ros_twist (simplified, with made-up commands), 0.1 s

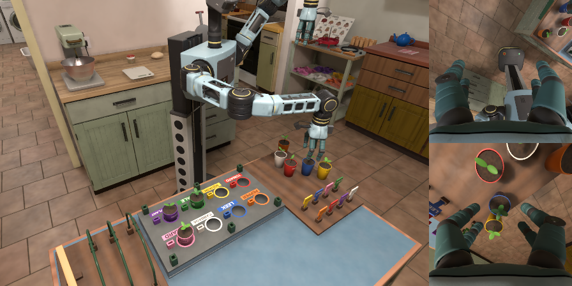R 588 -175 127, -1 0 -100, -35 94 0, 65, tips 19 -41 131, 19 41 131, -19 40 131, -19 -40 131. L 415 187 464, 0 0 -100, 0 -100 0, 112, tips 19 66 131, 19 -66 131, -19 -66 131, -19 66 131. Base. Camera 630 -1118 753, -38 73 -57, 89 46 1

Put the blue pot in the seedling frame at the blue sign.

right_twist: {linear: {x: -0.002, y: 0.001, z: -0.118}, angular: {x: 0.00, y: 0.00, z: 0.00}}
right_gripper: {position: 0.054}
right_thumb: {thumb_x: 0.000, thumb_y: 0.000, thumb_z: 0.000}
right_index: {index_x: 0.000, index_y: 0.000, index_z: 0.000}
right_middle: {middle_x: 0.000, middle_y: 0.000, middle_z: 0.000}
right_ring: {ring_x: 0.000, ring_y: 0.000, ring_z: 0.000}
left_twist: {linear: {x: 0.000, y: 0.000, z: 0.000}, angular: {x: 0.00, y: 0.00, z: 0.00}}
left_gripper: {position: 0.112}
left_thumb: {thumb_x: 0.000, thumb_y: 0.000, thumb_z: 0.000}
left_index: {index_x: 0.000, index_y: 0.000, index_z: 0.000}
left_middle: {middle_x: 0.000, middle_y: 0.000, middle_z: 0.000}
left_ring: {ring_x: 0.000, ring_y: 0.000, ring_z: 0.000}
cmd_vel: {linear: {x: 0.000, y: 0.000}, angular: {z: 0.00}}
